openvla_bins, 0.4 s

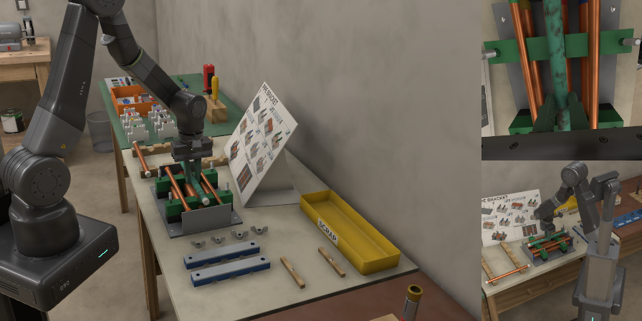R -141 53 1299, -1 89 45, -93 15 -33, 17. Base. Camera 724, 2 -89 -45

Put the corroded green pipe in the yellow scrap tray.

151 106 91 128 128 128 0 128 128 128
